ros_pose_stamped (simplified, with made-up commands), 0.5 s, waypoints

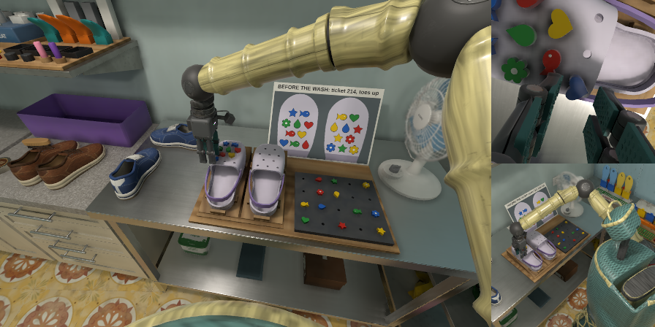R 582 350 164, 0 0 -100, -97 -24 0, 34. Base. Camera 127 32 614, 68 29 -67, 39 -92 0
pose: {position: {x: 0.5821, y: 0.3502, z: 0.1643}, orientation: {x: 0.786, y: -0.618, z: 0.001, w: 0.001}}
gripper: {position: 0.0342}
base: {forward: 0.0000, left: 0.0000, turn_left: 0.000}

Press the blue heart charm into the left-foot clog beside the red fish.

pose: {position: {x: 0.5816, y: 0.3559, z: 0.1708}, orientation: {x: 0.785, y: -0.617, z: -0.045, w: -0.033}}
gripper: {position: 0.0346}
base: {forward: -0.0001, left: 0.0000, turn_left: 0.000}
